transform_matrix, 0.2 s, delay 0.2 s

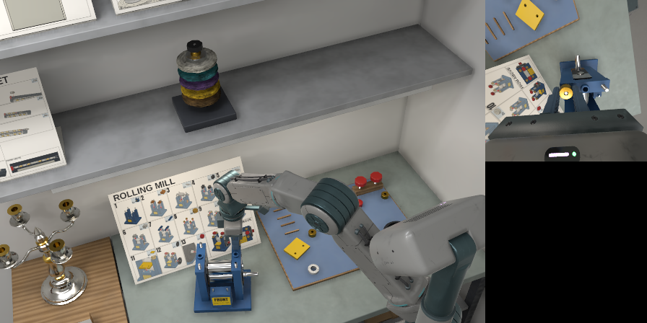R 529 320 183, 0 0 -100, -95 32 0, 25. Base. Camera -442 552 1417, 71 -20 -68, -33 -94 -6
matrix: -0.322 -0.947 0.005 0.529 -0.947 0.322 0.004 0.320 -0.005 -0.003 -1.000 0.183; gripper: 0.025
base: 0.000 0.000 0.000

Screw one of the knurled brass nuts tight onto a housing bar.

matrix: -0.326 -0.945 0.004 0.529 -0.945 0.326 0.003 0.321 -0.004 -0.003 -1.000 0.183; gripper: 0.040
